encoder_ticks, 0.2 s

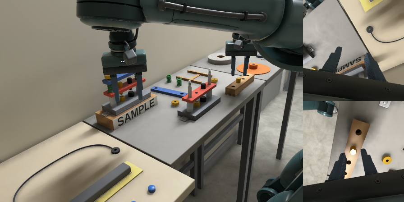R joints 100 55 -120 129 -100 69 -45, 337 -209 73, 0 0 -100, 87 49 0, 33. L joints 116 58 -123 110 -81 76 1, 430 289 152, 0 0 -100, 71 71 0, 51. Torso joints 440. Base. Camera -59 717 456, 61 -65 -45, -75 -66 -7
3184,2673,685,3514,914,2839,1532,33,3364,2713,647,3295,1124,2910,2060,51,440,0,0,2048

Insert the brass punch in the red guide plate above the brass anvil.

3154,2666,674,3501,880,2818,1540,33,3364,2713,647,3294,1124,2910,2060,51,440,0,0,2048
